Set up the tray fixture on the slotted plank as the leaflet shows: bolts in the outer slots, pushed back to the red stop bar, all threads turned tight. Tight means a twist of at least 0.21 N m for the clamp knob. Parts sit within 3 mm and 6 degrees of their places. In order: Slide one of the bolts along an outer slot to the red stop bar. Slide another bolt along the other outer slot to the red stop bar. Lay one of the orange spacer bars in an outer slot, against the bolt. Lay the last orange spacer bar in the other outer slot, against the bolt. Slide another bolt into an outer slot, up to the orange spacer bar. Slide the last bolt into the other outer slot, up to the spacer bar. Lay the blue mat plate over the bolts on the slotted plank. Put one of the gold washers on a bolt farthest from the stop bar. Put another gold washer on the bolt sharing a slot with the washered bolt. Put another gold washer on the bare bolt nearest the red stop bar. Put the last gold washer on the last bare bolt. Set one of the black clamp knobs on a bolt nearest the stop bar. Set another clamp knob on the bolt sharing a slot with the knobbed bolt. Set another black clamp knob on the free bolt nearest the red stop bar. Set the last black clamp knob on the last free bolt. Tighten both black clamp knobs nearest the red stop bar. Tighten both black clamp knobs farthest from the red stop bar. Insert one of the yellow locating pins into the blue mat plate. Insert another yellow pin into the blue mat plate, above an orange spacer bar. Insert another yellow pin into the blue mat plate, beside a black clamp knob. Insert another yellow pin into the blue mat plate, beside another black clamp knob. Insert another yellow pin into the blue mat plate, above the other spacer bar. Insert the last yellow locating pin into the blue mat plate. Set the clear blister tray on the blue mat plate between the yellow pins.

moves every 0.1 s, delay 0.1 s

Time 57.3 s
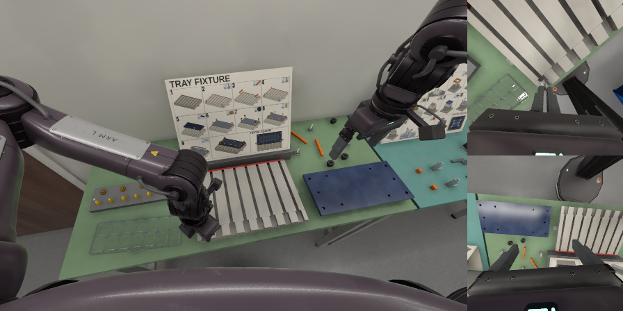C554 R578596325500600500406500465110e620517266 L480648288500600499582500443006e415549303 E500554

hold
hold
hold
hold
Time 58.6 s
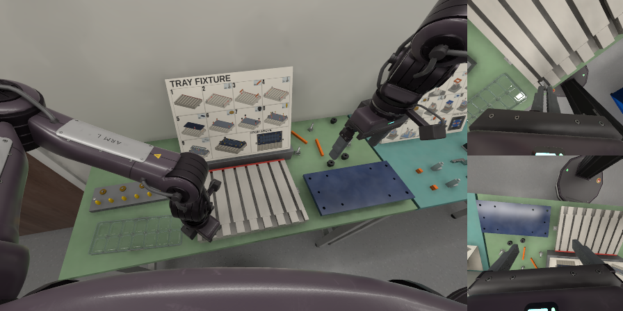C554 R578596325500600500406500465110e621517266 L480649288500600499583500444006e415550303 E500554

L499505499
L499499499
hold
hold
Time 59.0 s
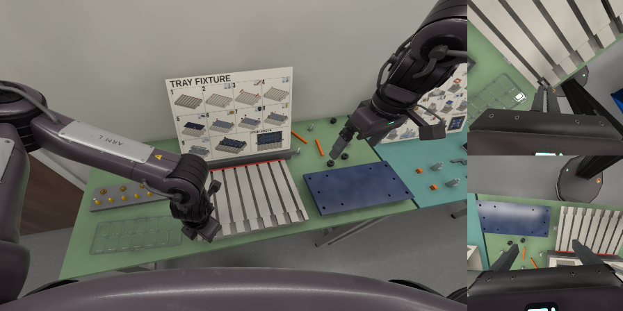C554 R578596325500600500406500465110e621517266 L480650288500600499583500444006e415550303 E500554

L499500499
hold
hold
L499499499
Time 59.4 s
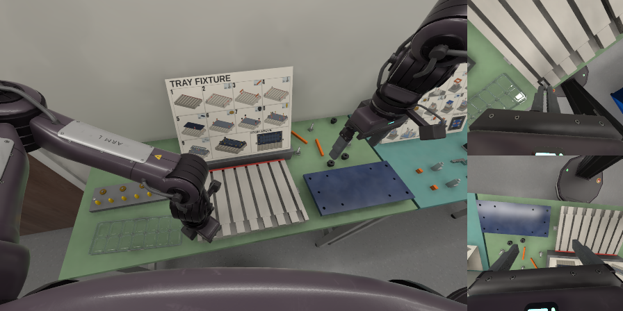C554 R578596325500600500406500465110e621517266 L480650288500600499583500444006e415550303 E500554

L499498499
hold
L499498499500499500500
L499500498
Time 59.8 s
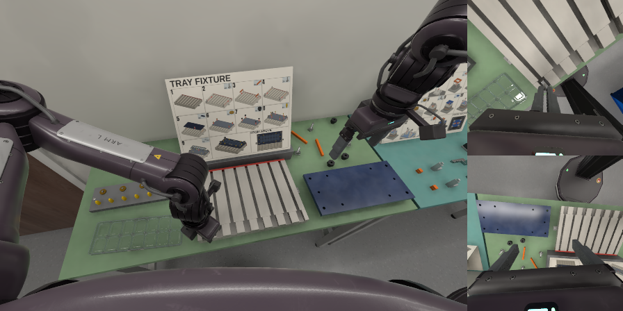C554 R578596325500600500406500465110e621517266 L480649288500600499583500444006e415550303 E500554

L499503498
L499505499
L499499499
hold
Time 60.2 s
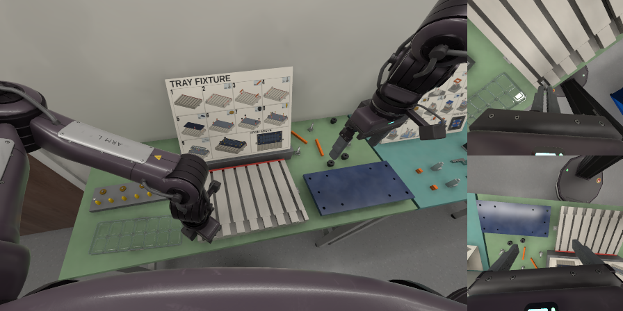C554 R578596325500600500406500465110e621517266 L480650288500600499583500445006e415550303 E500554

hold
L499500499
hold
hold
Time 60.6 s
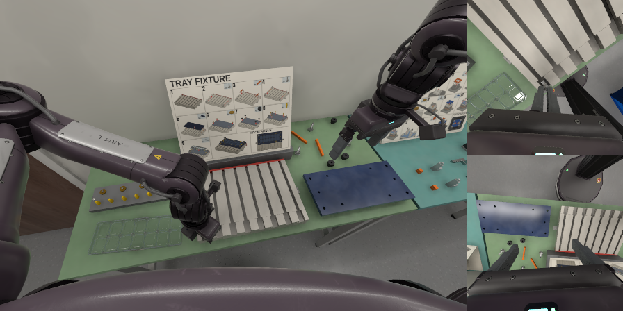C554 R578596325500600500406500465110e621517266 L480650288500600499583500445006e415550303 E500554

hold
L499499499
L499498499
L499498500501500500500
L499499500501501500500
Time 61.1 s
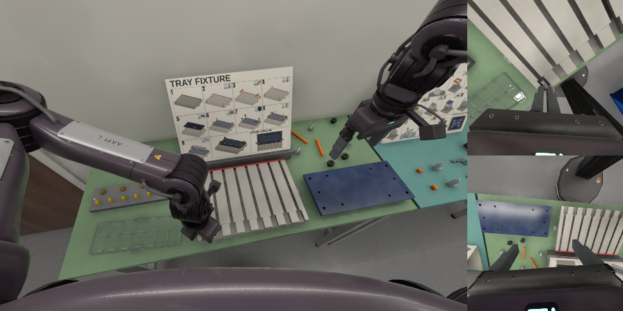C554 R578596325500600500406500465110e621517266 L480649288500600500583500445006e415550303 E500554

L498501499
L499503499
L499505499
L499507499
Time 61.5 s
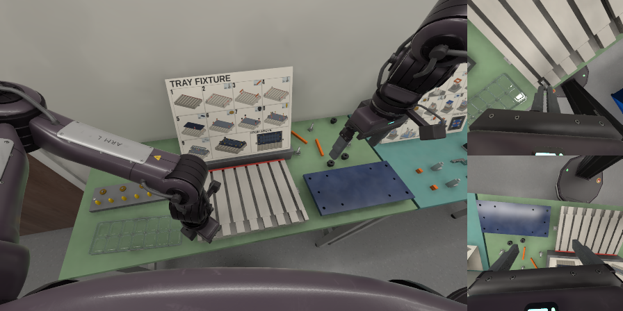C554 R578596325500600500406500465110e621517266 L480650288500600500583500444006e415550303 E500554

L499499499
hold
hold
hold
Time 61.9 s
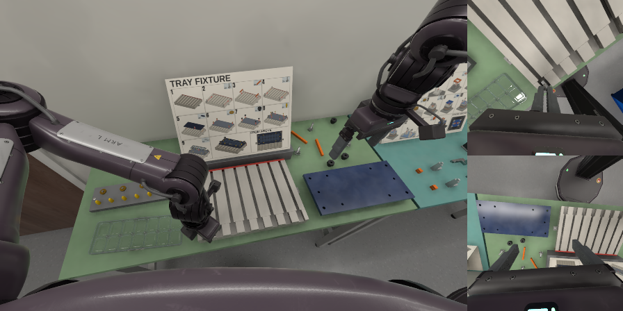C554 R578596325500600500406500465110e621517266 L480650288500600500583500444006e415550303 E500554

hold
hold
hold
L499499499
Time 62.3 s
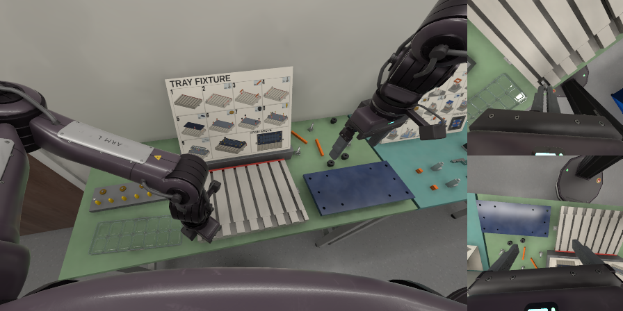C554 R578596325500600500406500465110e621517266 L480650288500600500583500444006e415550303 E500554

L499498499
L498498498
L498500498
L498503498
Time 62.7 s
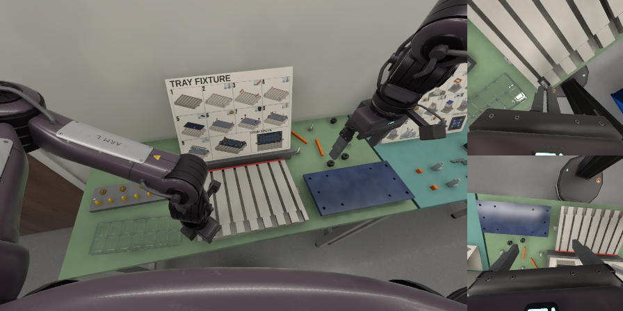C554 R578596325500600500406500465110e621517266 L480650288500600500583500444006e415550303 E500554

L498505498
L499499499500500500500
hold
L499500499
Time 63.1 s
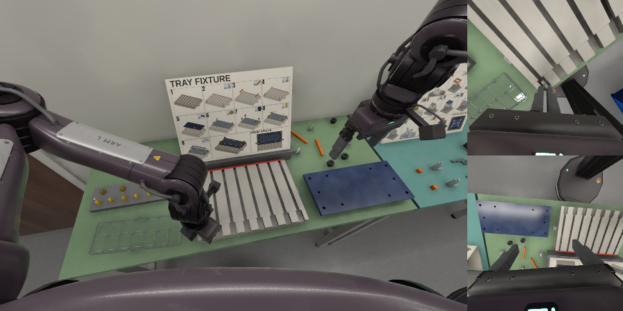C554 R578596325500600500406500465110e621517266 L480650288500600500583500444006e415550303 E500554

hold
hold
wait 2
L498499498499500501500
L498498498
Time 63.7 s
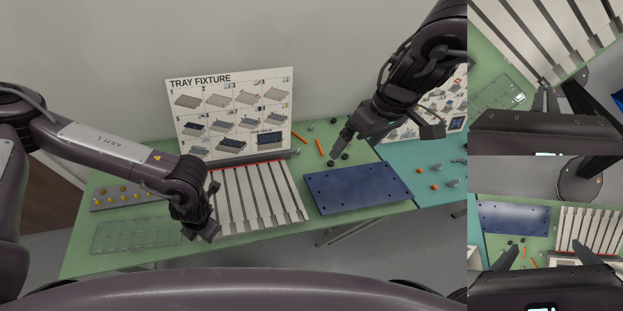C554 R578596325500600500406500465110e621517266 L480650287500600499583500444006e415550303 E500554

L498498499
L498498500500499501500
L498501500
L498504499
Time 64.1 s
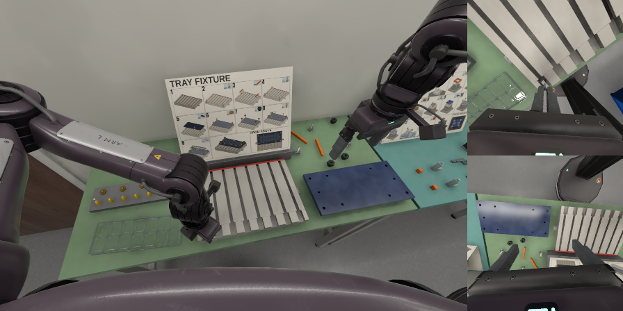C554 R578596325500600500406500465110e621517266 L480650288499600499583500445006e415550303 E500554

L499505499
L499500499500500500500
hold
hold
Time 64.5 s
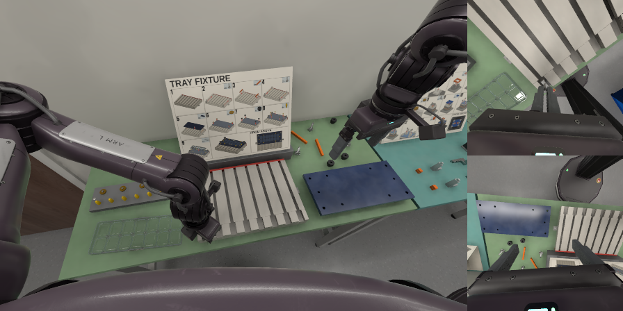C554 R578596325500600500406500465110e621517266 L480650288499600499583500445006e415551303 E500554

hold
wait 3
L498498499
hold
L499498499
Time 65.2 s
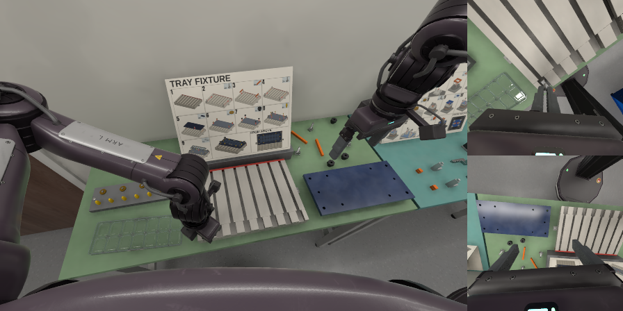C554 R578596325500600500406500465110e621517266 L480650288499600499583500445006e415550303 E500554

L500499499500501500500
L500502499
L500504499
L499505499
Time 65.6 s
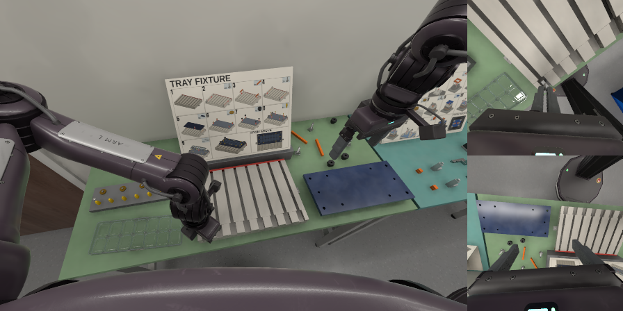C554 R578596325500600500406500465110e621517266 L480650288499600499583500444006e416551303 E500554

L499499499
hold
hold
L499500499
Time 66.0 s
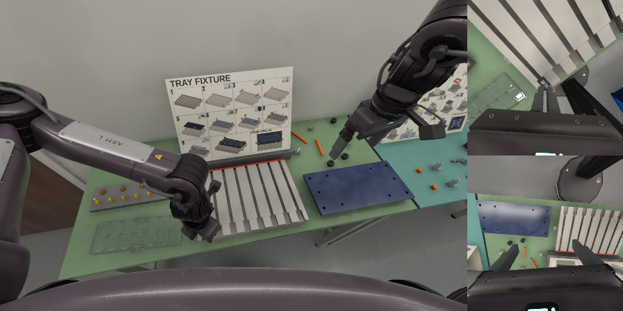C554 R578596325500600500406500465110e621517266 L480650288499600499583500444006e415551303 E500554

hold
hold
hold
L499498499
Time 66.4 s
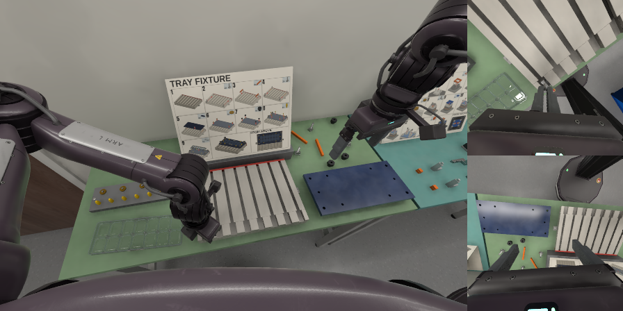C554 R578596325500600500406500465110e621517266 L480650288499600499583500444006e415551303 E500554

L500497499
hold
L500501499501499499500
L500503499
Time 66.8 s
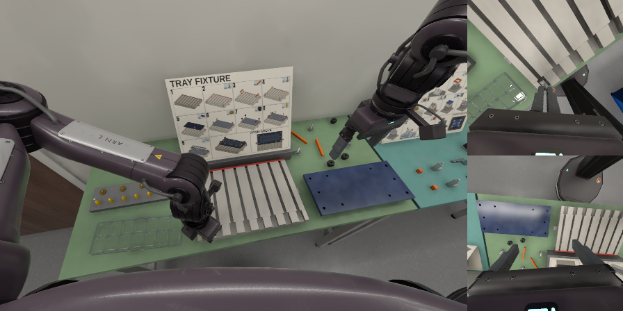C554 R578596325500600500406500465110e621517266 L480649288500600499583500444006e415551303 E500554

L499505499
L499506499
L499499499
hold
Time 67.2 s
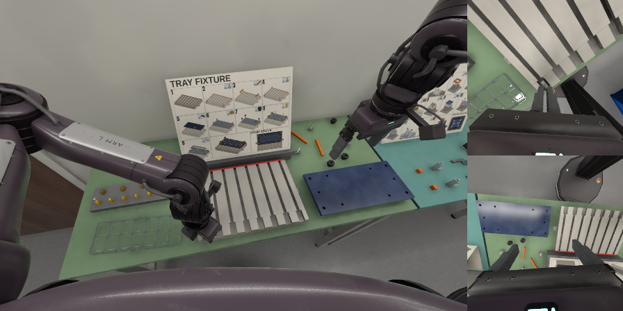C554 R578596325500600500406500465110e621517266 L481650288500600500583500445006e415551304 E500554

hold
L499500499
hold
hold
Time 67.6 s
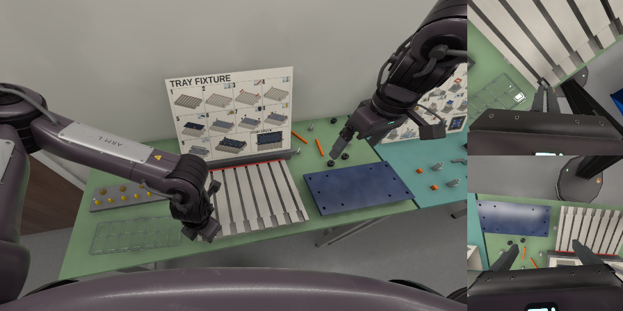C554 R578596325500600500406500465110e621517266 L481650288500600500583500445006e415551303 E500554

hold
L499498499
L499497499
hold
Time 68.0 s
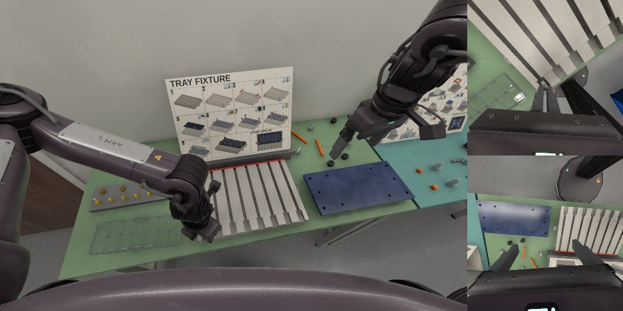C554 R578596325500600500406500465110e621517266 L481650288500600500583500445006e415551303 E500554

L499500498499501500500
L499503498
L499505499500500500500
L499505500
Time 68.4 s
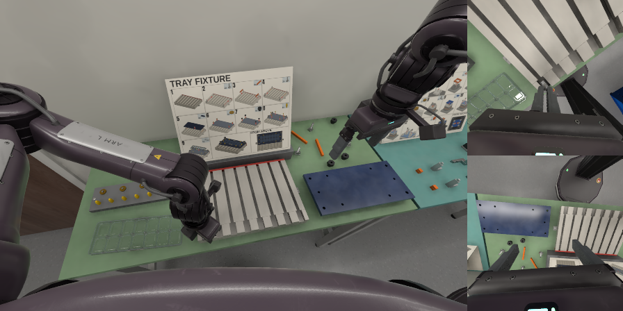C554 R578596325500600500406500465110e621517266 L481650288500600499583499444006e415551303 E500554

L499499499
hold
L499500500
hold
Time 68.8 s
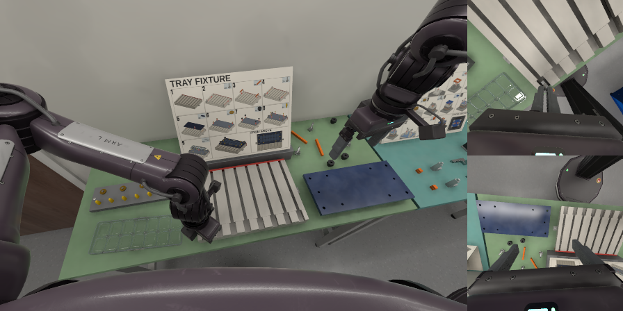C554 R578596325500600500406500465110e621517266 L480650287500600499583499444006e415551303 E500554

hold
hold
L499499499
L499498499
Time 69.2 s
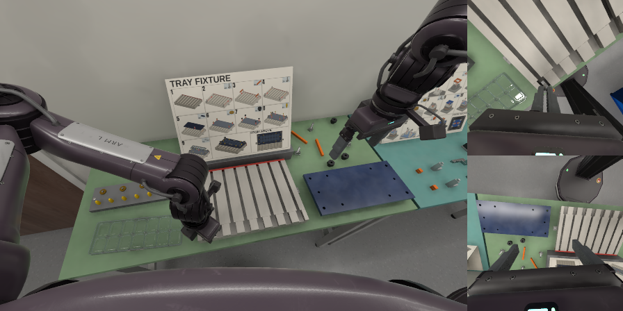C554 R578596325500600500406500465110e621517266 L480650288500600499583499444006e415551303 E500554

L499497500501499500500
L499498500501497501500
L499501499500497501500
L499504498500498500500
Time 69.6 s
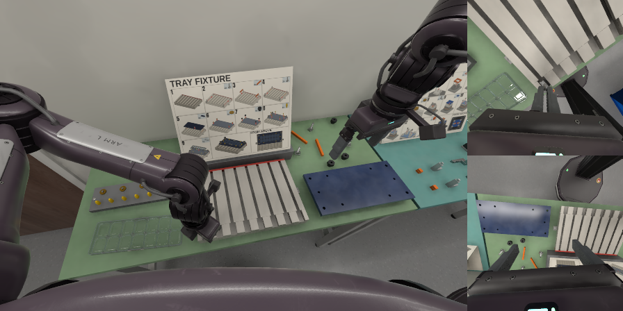C554 R578596325500600500406500465110e621517266 L480649288499600500584500446006e415551303 E500554

L499505499
L499500499500500500500
hold
hold
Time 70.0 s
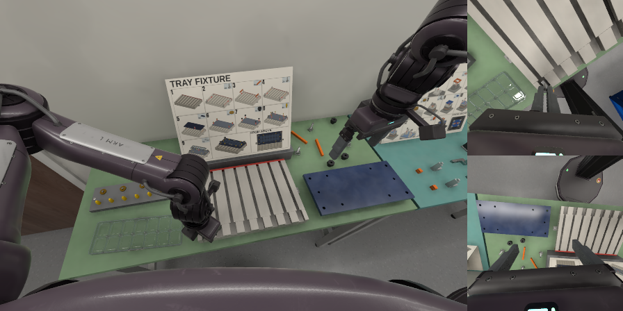C554 R578596325500600500406500465110e621517266 L480650288499600500585500447006e415551303 E500554

hold
hold
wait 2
L499498499
L499497499
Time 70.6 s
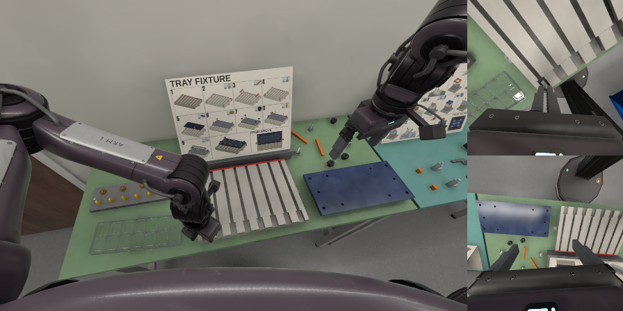C554 R578596325500600500406500465110e621517266 L480650288499600500585500447006e415551303 E500554

hold
hold
L498502499500500499500
L498504499
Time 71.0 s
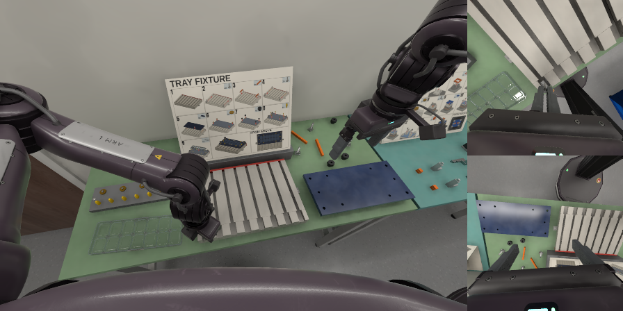C554 R578596325500600500406500465110e621517266 L480649288499600500585500447006e415551303 E500554

L499505499
L499500499
hold
hold
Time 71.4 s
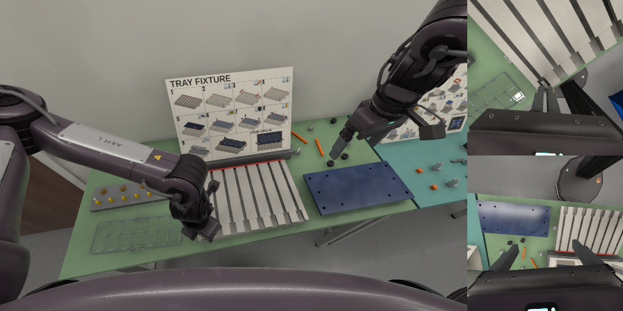C554 R578596325500600500406500465110e621517266 L480650288500600500585500447006e414551303 E500554

hold
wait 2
L499499499
L499498499
L499497499500501500500
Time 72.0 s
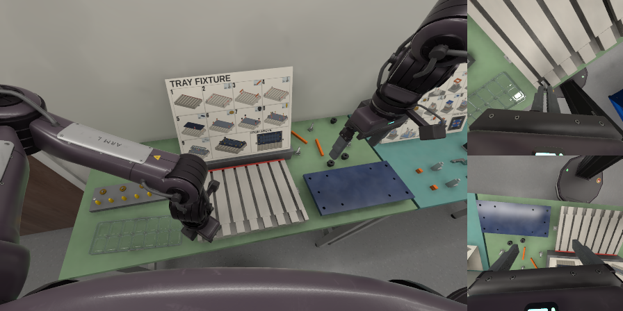C554 R578596325500600500406500465110e621517266 L480650288500600499585500447006e414551303 E500554

L499498499500504501500
L499500499500506501500
L499503499500504500500
L498505499500502500500
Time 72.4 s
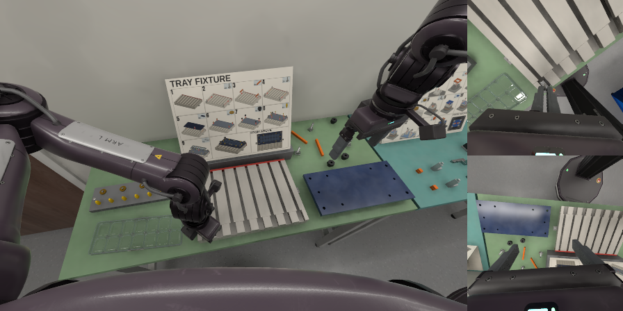C554 R578596325500600500406500465110e621517266 L480650288499600499581500442006e415551303 E500554

L498505499
L499500499
hold
hold
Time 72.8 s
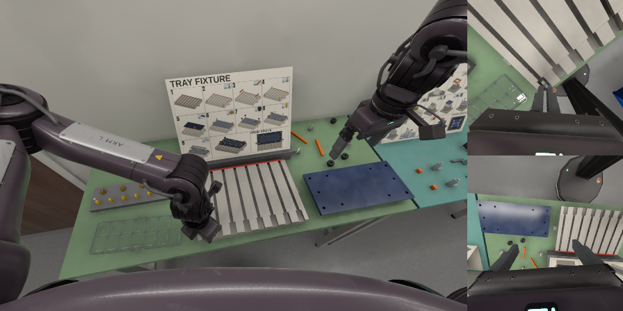C554 R578596325500600500406500465110e621517266 L480650288499600499581500441006e415551303 E500554

hold
hold
hold
L499499499
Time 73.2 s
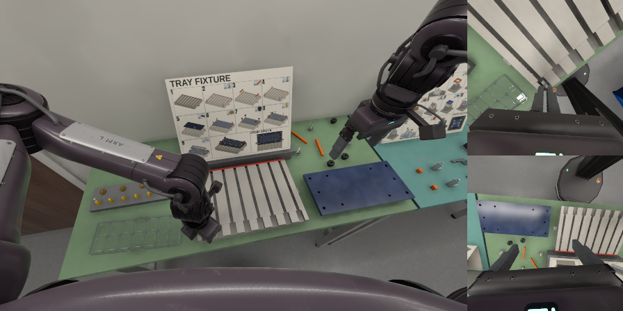C554 R578596325500600500406500465110e621517266 L480650288499600499581500441006e415551303 E500554

L498498499
L498497499500499500500
L498498499501497500500
L498500499501497500500
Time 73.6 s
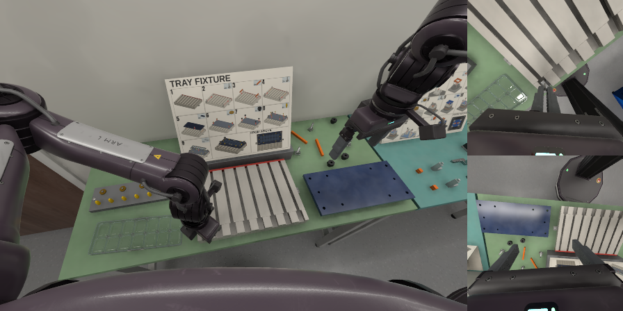C554 R578596325500600500406500465110e621517266 L480649288500600500582500443006e415551303 E500554

L498503498500498500500
L498505498
L498506499
L499500499500500500500
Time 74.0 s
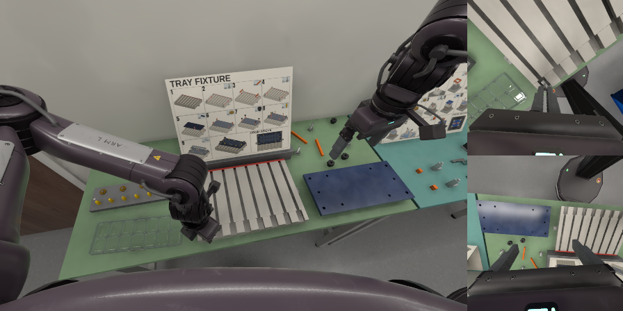C554 R578596325500600500406500465110e621517266 L480650288500600500583500444006e414552303 E500554

L498499499
hold
hold
hold
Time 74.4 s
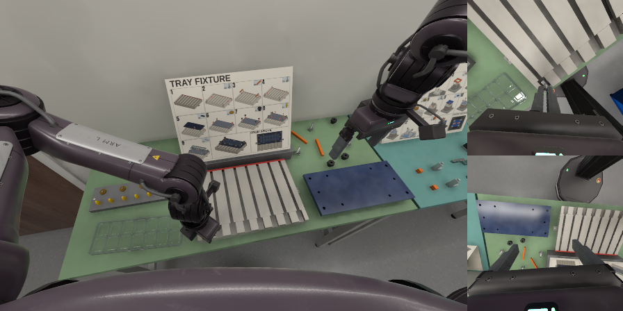C554 R578596325500600500406500465110e621517266 L480650288500600500583499444006e414552302 E500554

hold
hold
L498498499
L498497499
L498498498
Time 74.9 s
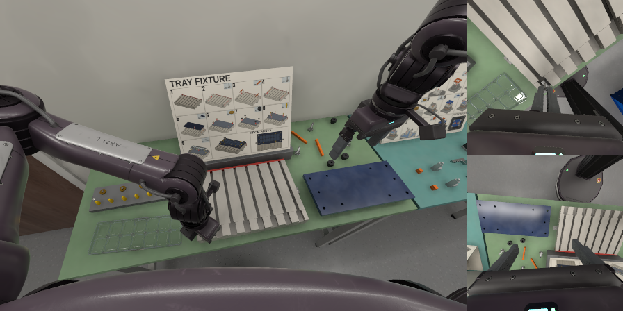C554 R578596325500600500406500465110e621517266 L480650288500600500583500444006e414551302 E500554

L498501498500501501500
L498503498
L498505498
L498506499
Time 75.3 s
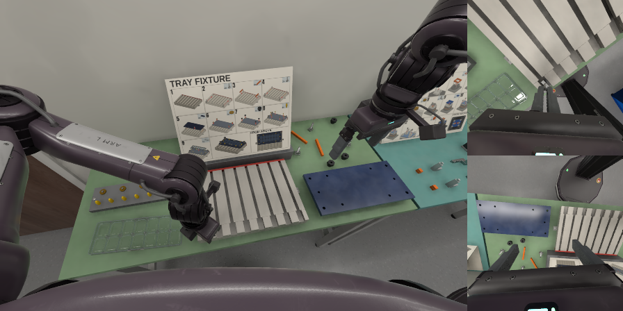C554 R578596325500600500406500465110e621517266 L480650288500600500583500444006e414552303 E500554

L499499499
L498499499
L498500499
hold
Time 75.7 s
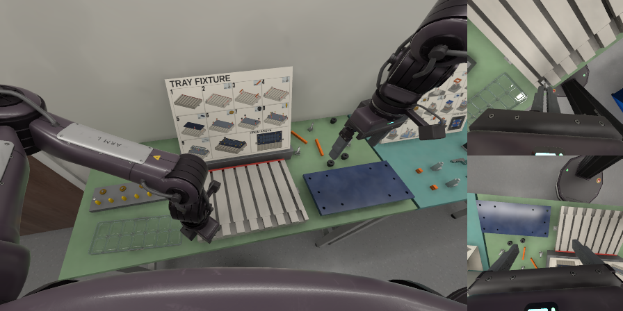C554 R578596325500600500406500465110e621517266 L480650288500600500583500444006e414552303 E500554

hold
hold
hold
L498498498
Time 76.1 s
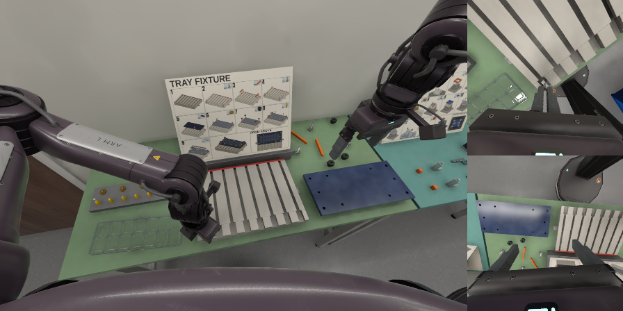C554 R578596325500600500406500465110e621517266 L480650288500600500583500444006e414552303 E500554

hold
L499498499499500501500
L501499499499499501500
L501502499
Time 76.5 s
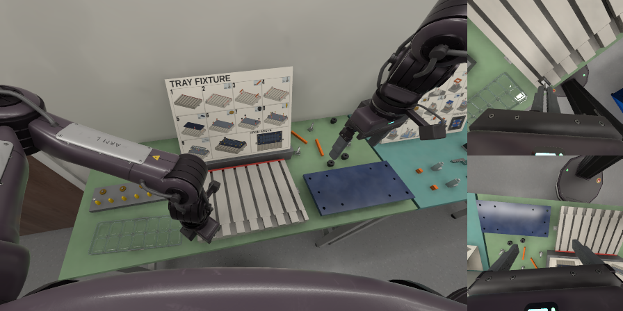C554 R578596325500600500406500465110e621517266 L480649288499600499583500444006e415551303 E500554

L500504499
L499505499
L499507499
L499499499
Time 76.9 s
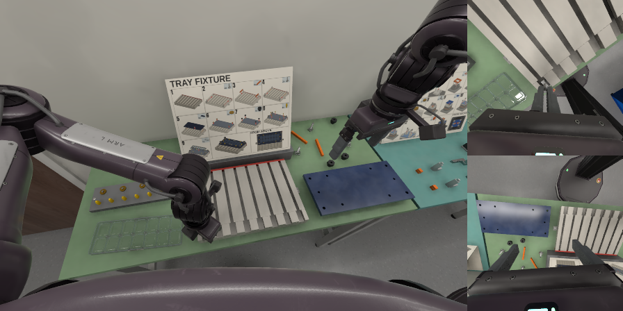C554 R578596325500600500406500465110e621517266 L480650288499600499583500444006e415552304 E500554

hold
hold
L499500499
hold
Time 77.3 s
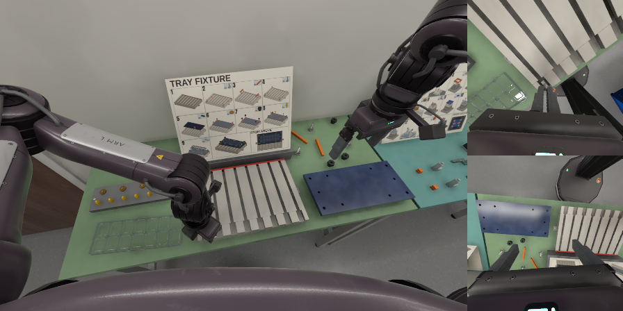C554 R578596325500600500406500465110e621517266 L480650288499600499583500445006e416552303 E500554

hold
L499499499
L499498499
L499497499
